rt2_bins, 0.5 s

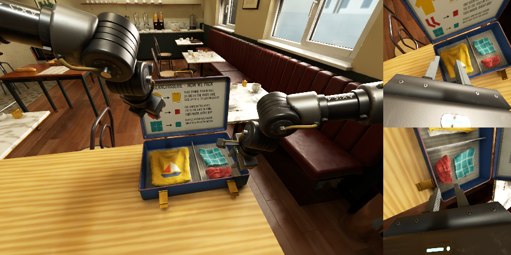R 570 -118 178, 41 16 -90, 88 21 44, 34. L 599 174 354, 62 6 -78, -25 -93 -27, 37. Base. Head 4 36. Camera 138 6 636, 81 6 -59, 7 -100 0

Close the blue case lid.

0 111 122 121 134 118 129 200 155 119 147 156 108 94 177 128 128 128 128 128
